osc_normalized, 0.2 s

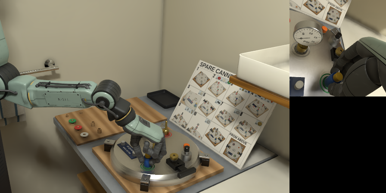R 94 -501 91, 0 -1 -100, 20 -98 0, 14, tips 20 38 148, 31 75 150, 8 69 149, -13 51 67. Base. Camera -764 -607 696, 90 13 -41, 15 -99 3

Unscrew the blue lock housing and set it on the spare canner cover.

[0.005, -0.001, 0.000, 0.005, -0.010, 0.346, 0.99, 0.000, 0.000, 0.000, 0.000, 0.000, 0.000, 0.000, 0.000, 0.000, 0.000, 0.000, 0.000, 0.000, 0.000, 0.000]
